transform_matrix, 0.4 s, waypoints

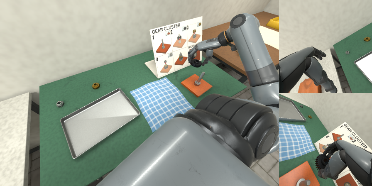R 289 -622 988, 1 0 -100, 94 34 1, 52, tips 16 12 123, 27 80 125, 6 80 125, -15 73 121. L 460 232 1134, 0 0 -100, -100 0 0, 96, tips 17 13 122, 29 -106 123, 6 -107 125, -18 -107 121. Base. Camera 107 -48 1378, 46 -39 -80, -65 -76 0
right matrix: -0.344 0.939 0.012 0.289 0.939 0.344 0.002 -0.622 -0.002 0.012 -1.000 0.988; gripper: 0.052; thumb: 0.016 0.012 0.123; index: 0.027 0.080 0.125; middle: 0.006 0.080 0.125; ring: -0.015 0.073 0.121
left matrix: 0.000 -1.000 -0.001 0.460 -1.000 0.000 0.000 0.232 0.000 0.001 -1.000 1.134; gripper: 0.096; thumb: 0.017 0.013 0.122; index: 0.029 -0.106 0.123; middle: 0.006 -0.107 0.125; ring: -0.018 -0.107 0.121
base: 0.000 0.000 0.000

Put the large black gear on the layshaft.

right matrix: -0.386 0.922 0.005 0.239 0.922 0.386 0.003 -0.666 0.000 0.006 -1.000 0.984; gripper: 0.037; thumb: 0.019 0.028 0.122; index: 0.026 0.070 0.124; middle: 0.006 0.074 0.124
left matrix: 0.001 -1.000 0.000 0.460 -1.000 -0.001 0.000 0.232 0.000 0.000 -1.000 1.134
